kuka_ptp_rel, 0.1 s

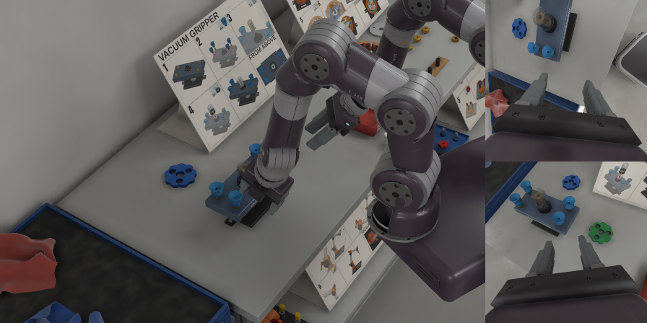R joints -22 59 -1 108 132 35 13, 505 92 158, 37 61 -70, 87 -50 2, 47. L joints 33 1 51 114 121 16 -39, 362 325 202, 43 0 -90, -82 -41 -39, 68. Torso joints 859. Base. Camera -716 896 1432, 66 -33 -68, -51 -86 -8

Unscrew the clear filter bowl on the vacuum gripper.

R: PTP_REL {A1 -0.01, A2 0.24, A3 0.10, A4 -0.30, A5 0.71, A6 0.34, A7 -0.03}
L: PTP_REL {A1 -2.67, A2 2.71, A3 -2.48, A4 -1.05, A5 -2.17, A6 -2.38, A7 0.84}
